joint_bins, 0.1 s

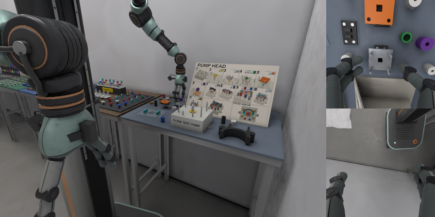R joints -44 19 125 14 -80 -79, 182 -289 138, 0 0 -100, 0 100 0, 126, tips 0 -75 146, 12 74 147, -12 74 147. L joints -39 51 83 57 -47 -111, 180 543 57, 0 0 -100, 23 97 0, 68, tips 0 43 146, 12 -42 146, -12 -42 146. Torso joints 945. Base. Camera 392 -471 374, -28 89 -35, 95 30 -2

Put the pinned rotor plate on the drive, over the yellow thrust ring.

128 128 128 128 128 128 255 128 128 128 128 128 128 128 128 128 132 124 124 126 127 124 139 128 128 128 128 128 128 128 128 128 128 128 128 128
